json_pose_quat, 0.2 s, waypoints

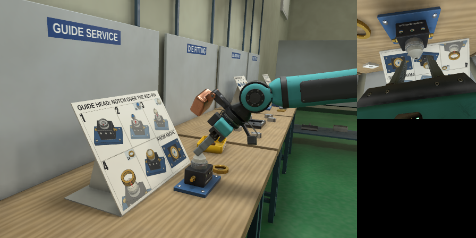R 499 211 118, 59 28 -75, -43 90 0, 52. Camera 5 847 368, 67 -72 -20, -73 -68 3
{"arm": {"position": [0.499, 0.211, 0.118], "rotation": [0.343, -0.207, 0.913, 0.078], "gripper": 0.052}}

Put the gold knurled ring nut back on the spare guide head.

{"arm": {"position": [0.503, 0.183, 0.138], "rotation": [0.287, -0.199, 0.935, 0.062]}}
